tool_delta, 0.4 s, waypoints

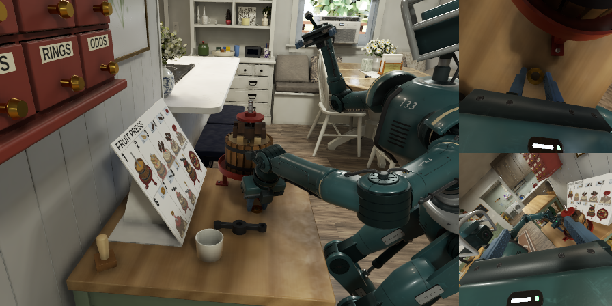R 301 104 1268, -38 7 -92, -83 41 37, 110. L 90 533 853, -10 91 41, 97 0 24, 35. Base. Camera 550, 1 40 92, 100 -2 0

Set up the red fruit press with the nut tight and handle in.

L503501495500500500465 B500500500
